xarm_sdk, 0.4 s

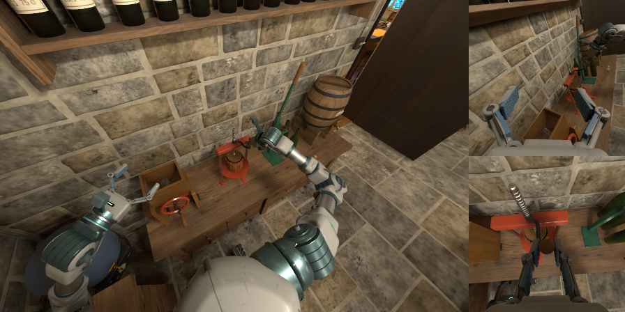R 533 -411 1069, 66 -4 -75, -5 -100 1, 24. L 427 75 1276, 62 -78 -7, -72 -54 -43, 96. Base. Camera 64 -44 1698, 54 -30 -79, -50 -87 0
right.set_servo_cartesian([533.0, -411.4, 1069.5, 179.5, -41.1, -2.7])
right.set_gripper_position(210)
left.set_servo_cartesian([426.9, 74.7, 1275.6, -99.6, -63.9, -132.7])
left.set_gripper_position(850)
base.move(0.0, 0.0, 0.0)

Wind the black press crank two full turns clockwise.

right.set_servo_cartesian([536.2, -324.1, 1069.9, 180.0, -40.9, -2.0])
right.set_gripper_position(4)
left.set_servo_cartesian([427.2, 77.2, 1275.3, -99.4, -64.0, -132.9])
base.move(0.0, 0.4, 0.0)
